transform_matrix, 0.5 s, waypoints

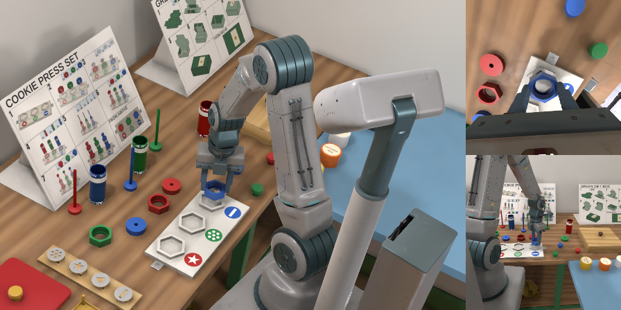R 396 -156 65, 0 0 -100, -79 -61 0, 49. Base. Camera -344 1019 1367, 39 -65 -65, -78 -61 13
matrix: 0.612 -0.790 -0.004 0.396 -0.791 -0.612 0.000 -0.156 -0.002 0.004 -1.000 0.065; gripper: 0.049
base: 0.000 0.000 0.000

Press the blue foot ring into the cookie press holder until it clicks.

matrix: 0.613 -0.790 -0.004 0.396 -0.790 -0.613 0.000 -0.150 -0.002 0.003 -1.000 0.045; gripper: 0.036
